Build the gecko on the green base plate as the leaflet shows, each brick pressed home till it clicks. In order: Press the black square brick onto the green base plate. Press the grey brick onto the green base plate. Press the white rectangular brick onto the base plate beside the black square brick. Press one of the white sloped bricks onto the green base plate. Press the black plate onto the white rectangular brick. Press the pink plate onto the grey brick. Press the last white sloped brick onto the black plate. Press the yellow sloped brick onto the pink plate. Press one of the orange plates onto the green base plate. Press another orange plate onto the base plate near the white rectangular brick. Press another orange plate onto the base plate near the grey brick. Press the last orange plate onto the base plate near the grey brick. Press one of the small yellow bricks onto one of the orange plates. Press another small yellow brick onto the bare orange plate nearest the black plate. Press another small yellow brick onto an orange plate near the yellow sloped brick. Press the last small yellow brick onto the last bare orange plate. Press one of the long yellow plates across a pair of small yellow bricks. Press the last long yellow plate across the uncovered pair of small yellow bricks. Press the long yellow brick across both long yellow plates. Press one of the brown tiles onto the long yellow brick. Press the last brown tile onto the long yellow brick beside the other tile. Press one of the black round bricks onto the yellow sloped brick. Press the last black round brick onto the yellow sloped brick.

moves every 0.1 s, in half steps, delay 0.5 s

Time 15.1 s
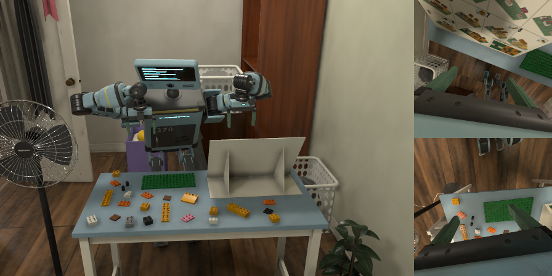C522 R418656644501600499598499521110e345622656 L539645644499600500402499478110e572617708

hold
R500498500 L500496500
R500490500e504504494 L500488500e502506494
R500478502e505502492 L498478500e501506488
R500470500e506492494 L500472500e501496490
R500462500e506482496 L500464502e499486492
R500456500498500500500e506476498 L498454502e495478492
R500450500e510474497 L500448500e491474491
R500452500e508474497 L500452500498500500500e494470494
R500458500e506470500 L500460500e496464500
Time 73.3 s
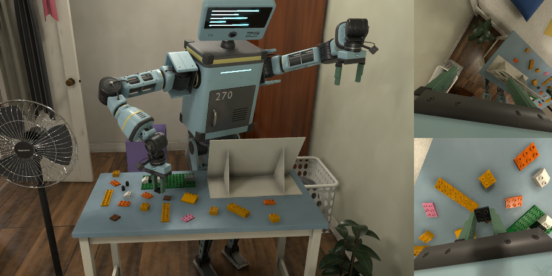C522 R446692570501600499418501557031e395593609 L643583604499600499412499453110e645562673

B497502503
B487507511
B473514522
R501496506 B461521532
B453525539
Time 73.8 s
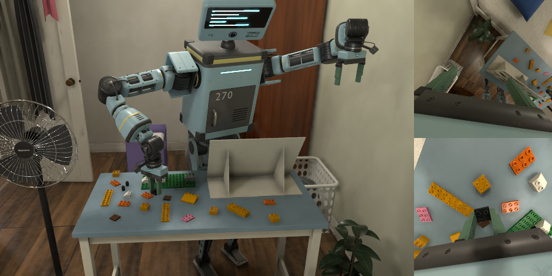C522 R443695571501600499418501557031e395593609 L643583604499600499412499453110e645562673

B449527542
B451526540
B458522536
B468517528
B481510516
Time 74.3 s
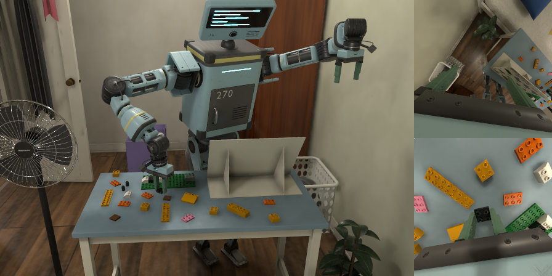C522 R452695579501600499414501551031e402593616 L649583627500600500415499447110e646562702

hold
hold
hold
hold
hold
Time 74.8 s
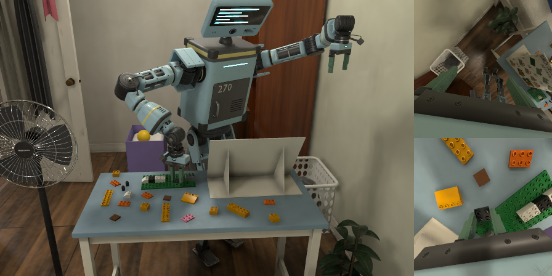C522 R466694598501600499408501539031e411593626 L655582672500600499423499436110e643562740

hold
hold
hold
hold
hold
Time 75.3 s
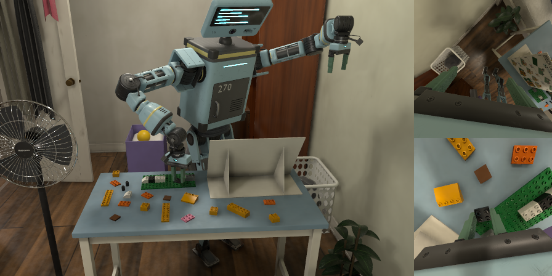C522 R466695597501600499408501539031e411593625 L655583670500600500423499436110e643562739

R488486512500522500500
R474476524500542500500
R461478533500554500500
R456488542500558500500
R451496546502560501500
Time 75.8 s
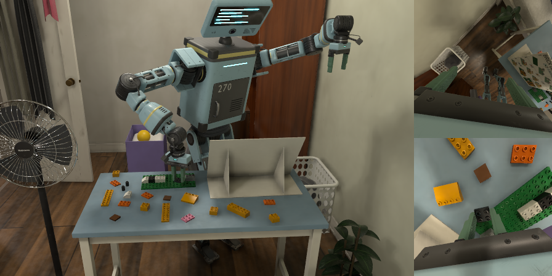C522 R466695598501600499408501539031e411593626 L655583671500600499423499436110e643562739

R450500544502560501500
R450504544502560501500
R453508543500560500500e478482536
R459518539500556500500
R469526530500550500500
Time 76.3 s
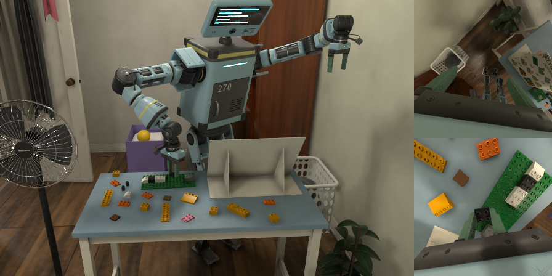C522 R457690606501600499432501574031e403585634 L655583671500600499423499436110e643562739

R481530518500532500500
R493526506500512500500
hold
R500504500
hold
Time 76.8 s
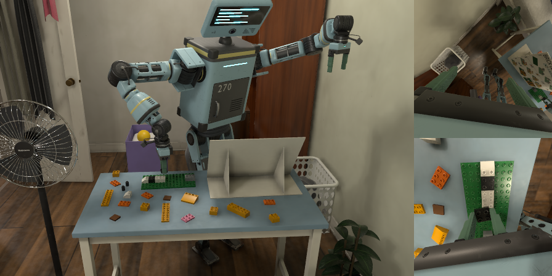C522 R446693616500600499475501597031e399581641 L655583671500600499423499436110e643562739

hold
R501502498
R501506498
R498510499500502500500
R500510500
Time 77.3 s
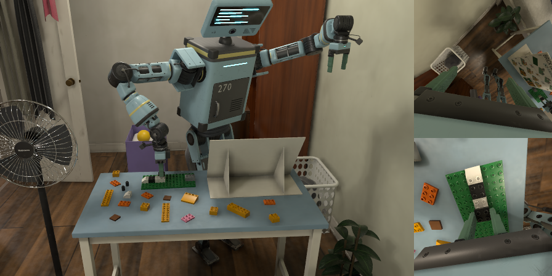C522 R444698618500600499489501599031e400583640 L655583671500600499423499436110e643562739

R500510500
R500508500
R500506500
R500506500
R500510500
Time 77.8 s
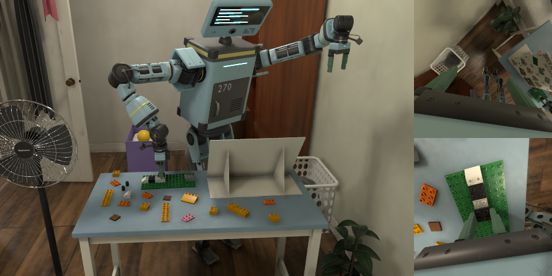C522 R443699618500600499490501600031e400583639 L655583671500600499423499436110e643562739

R500514500
hold
hold
R500512500
R500516500
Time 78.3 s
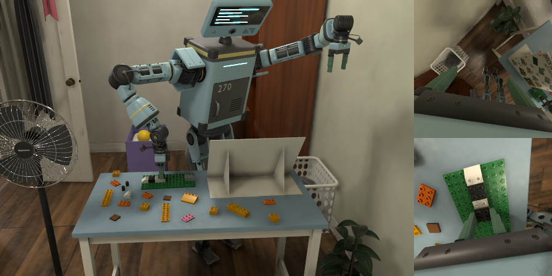C522 R444701618500600499490501600031e401584637 L655583671500600499423499436110e643562739

hold
hold
R500510500
R500502500
hold
hold
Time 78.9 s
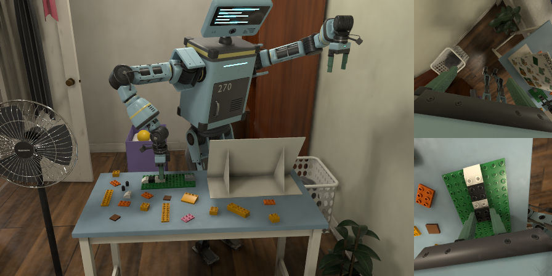C522 R444702618500600499490501600031e401585637 L655583671500600499423499436110e643562739

hold
hold
R500502500500500500510
R500502500500500500509
hold
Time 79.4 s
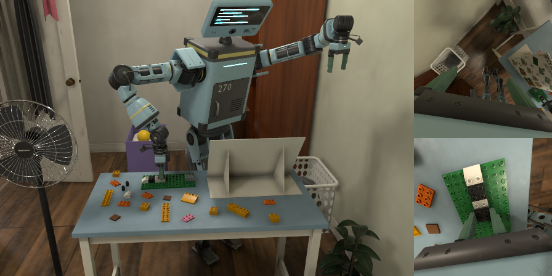C522 R444702618500600499490501600031e401585637 L655583671500600499423499436110e643562739

hold
hold
hold
R501472498
R504448491500506500528
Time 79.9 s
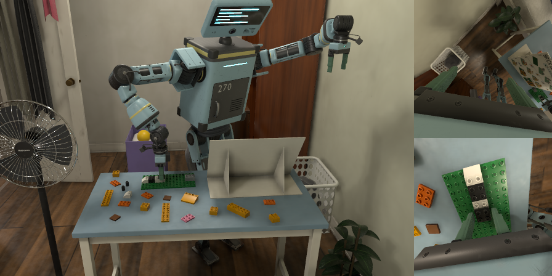C522 R444702618500600499490501600040e401585637 L655583671500600499423499436110e643562739

R519450461500516500500
R535466430500522500500
R543484412501526498500
R543496407500528500500
R544502406500528500500
R545502408500528500500
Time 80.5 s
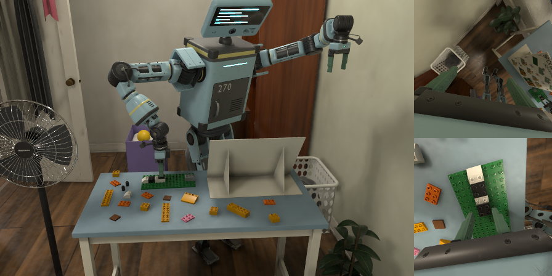C522 R445694614500600499496501600055e399582640 L655583671500600499423499436110e643562739

R545502408500528500500
R545504406500528500500
R543504407499528502500
R545502406497528501500e563528451
R545502406498528499500
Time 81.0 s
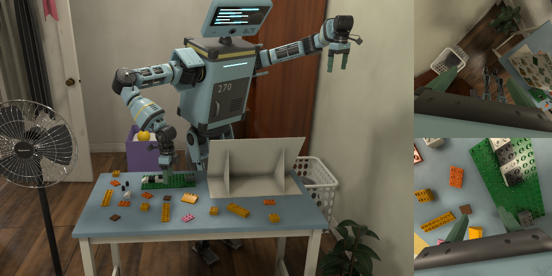C522 R457692590501600500521500598068e408590628 L655583671500600499423499436110e643562739

R543502407500528500500
R541508411499528502500
R542512414497526501500
R536522428497522501500
R525532448500518500500
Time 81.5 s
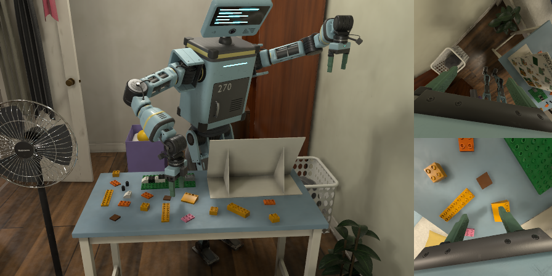C522 R469692565501600500546500589068e424599615 L655583671500600499423499436110e643562739

R510534472500512500500
R502530490
R498518499497502501500
hold
R498502499
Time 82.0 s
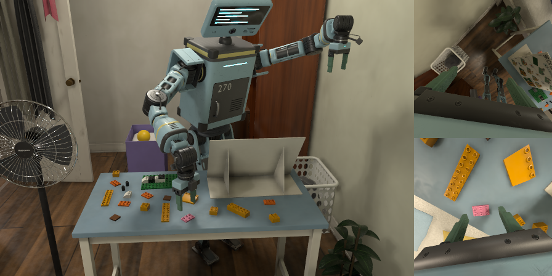C522 R479696546501600500564500577068e442606607 L655583671500600499423499436110e643562739

hold
hold
R497510501500504500500
R496518500500510500500
R497524501500510500500
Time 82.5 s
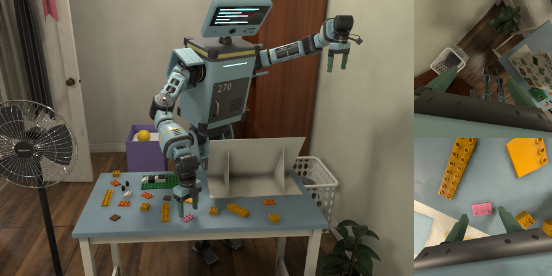C522 R479701543501600499567500574068e450611606 L655583671500600499423499436110e643562739

R500522500
R502518501
R500512500
R500508500
R500506500
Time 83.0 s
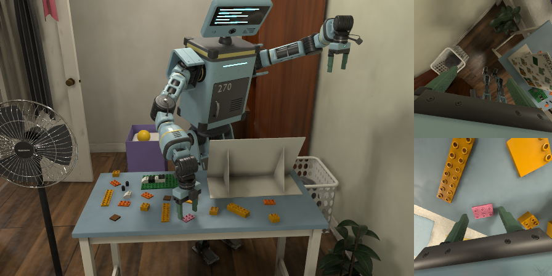C522 R479704544501600499571500571068e451613606 L655583671500600499423499436110e643562739

hold
hold
R501498498500502500460
R500498500500502500460
R500500500500500500460
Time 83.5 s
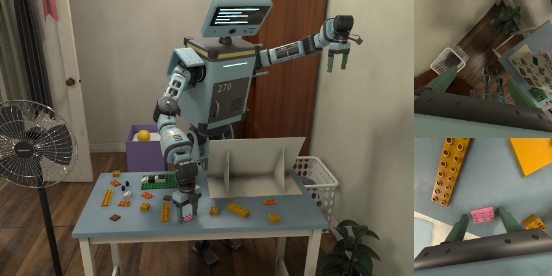C522 R479708544501600499571500570068e453616607 L655583671500600499423499436110e643562739

R498500499500498500460
R500500500500500500490
R500500500500500500490e502492496
R500500500500500500490
hold
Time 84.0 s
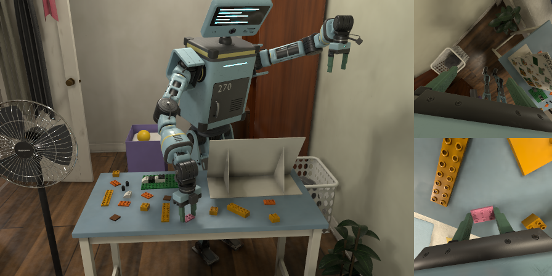C522 R479707543501600499572500570047e453616607 L655583671500600499423499436110e643562739

hold
hold
hold
R499482513
R497466531
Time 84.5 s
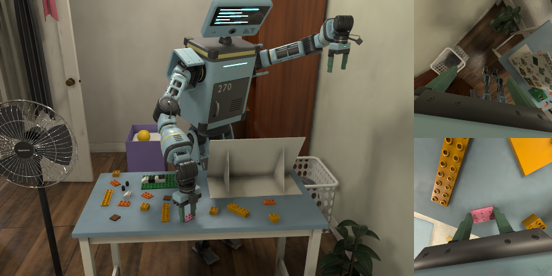C522 R479707543501600499571500570047e454615606 L655583671500600499423499436110e643562739

R493462556
R490470577
R490470587500508500500
R490470594502518501500
R490468598503524499500
R489468600503526499500
R489468600503528499500
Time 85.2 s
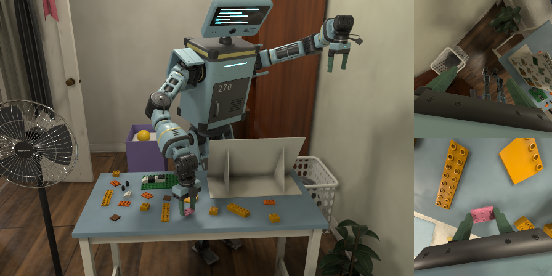C522 R478701552501600499571501570047e438606609 L655583671500600499423499436110e643562739

R492470599502528501500
R494470598502528501500
R496472599500528500500
R498476600501528498500
R502480601503526499500
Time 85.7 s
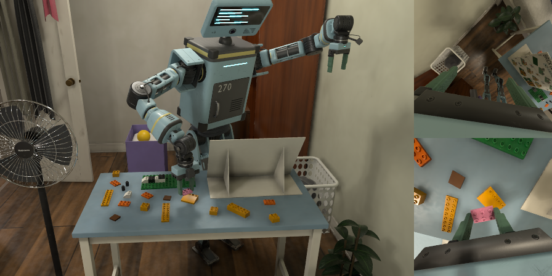C522 R475693577501600499583500556047e420597618 L655583671500600499423499436110e643562739

R510496596502526501500
R518516589502528501500
R517538566500526500500
R508554536500520500500
R504552515501512498500
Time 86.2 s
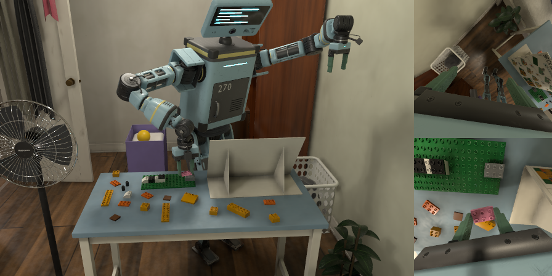C522 R474686601501600498594500535047e411592625 L655583671500600499423499436110e643562739

R500538504501506498500
R500522500
hold
hold
hold
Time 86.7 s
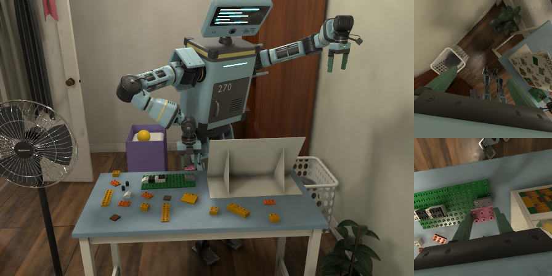C522 R477694621500600499599500512047e413596623 L655583671500600499423499436110e643562739

hold
R500502500
R500506500499502502500
R500510500
R500510500500500500500
R500508500
R499508502
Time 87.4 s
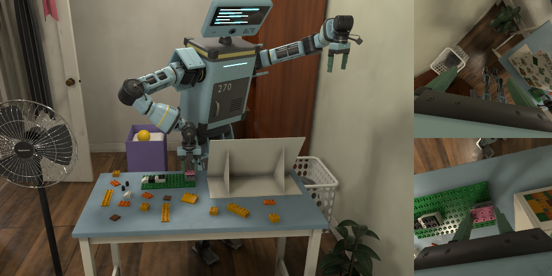C522 R477697622501600499599499510047e414598623 L655583671500600499423499436110e643562739

R499508502
R500508500
R500510500
R500516500
R500518500e510504491
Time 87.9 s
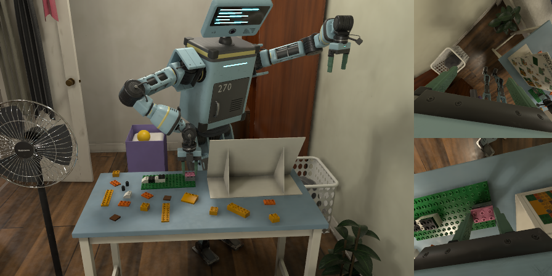C522 R477700621501600499600500510047e415599622 L655583671500600499423499436110e643562739

hold
hold
hold
R500522500
R500528500
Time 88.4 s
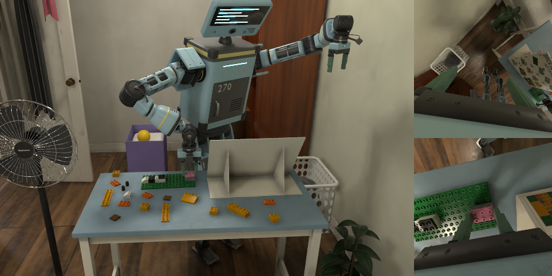C522 R477700622500600499600500510047e416599621 L655583671500600499423499436110e643562739

hold
R500516500
R500508500
R500500500
R500498500
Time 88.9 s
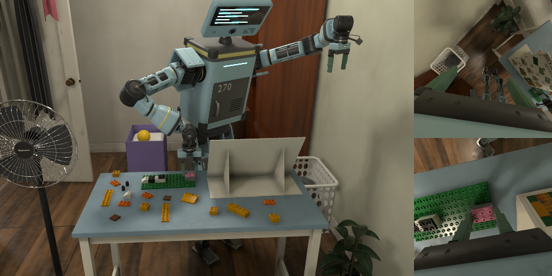C522 R478702622500600499600500510047e416599621 L655583671499600499423499436110e643562739

hold
hold
hold
R500500500500500500510
R500500500500500500509
